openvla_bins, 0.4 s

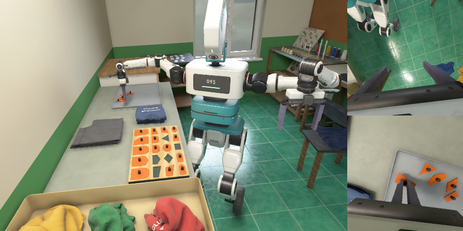R -382 -138 1802, 4 89 46, -25 -44 86, 13. L 526 48 977, 5 89 46, 100 -1 -8, 128. Base. Camera 1529, -4 -89 -46

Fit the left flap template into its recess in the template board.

139 132 44 125 63 94 13 128 128 128 128 128 128 255 128 128 128
